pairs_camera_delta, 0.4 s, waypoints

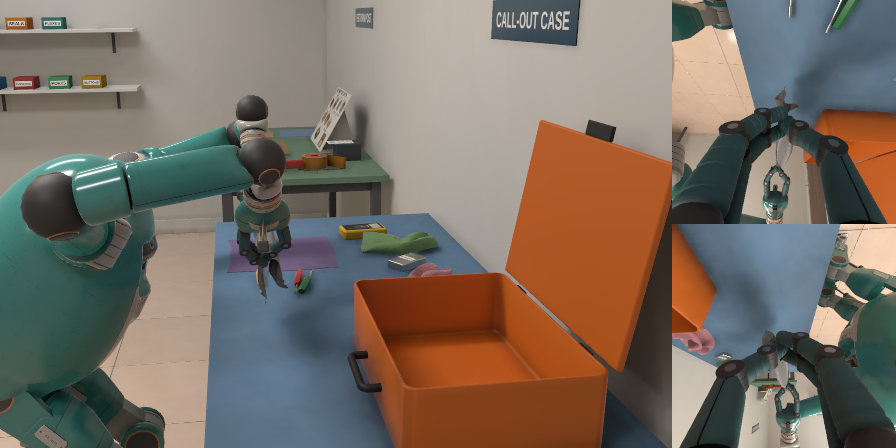R -127 55 1295, -7 63 77, -99 5 -13, 0, tips 0 -4 144, 12 0 146, -12 4 147. L -169 -31 1612, 9 96 -28, 99 -5 14, 0, tips 0 3 146, 12 -4 146, -12 -4 147. Base. Camera 1419, -1 -96 -27

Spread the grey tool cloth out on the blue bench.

R: position x=-29 y=+17 z=+0 rotation rx=-0.8 ry=+0.1 rz=-0.1 thumb thumb_x=+0 thumb_y=+23 thumb_z=-14 index index_x=+0 index_y=-19 index_z=-11 middle middle_x=+0 middle_y=-20 middle_z=-11 | L: position x=-28 y=+16 z=-3 rotation rx=+2.5 ry=+0.3 rz=+0.5 thumb thumb_x=+0 thumb_y=-27 thumb_z=-18 index index_x=+0 index_y=+20 index_z=-11 middle middle_x=+0 middle_y=+22 middle_z=-12
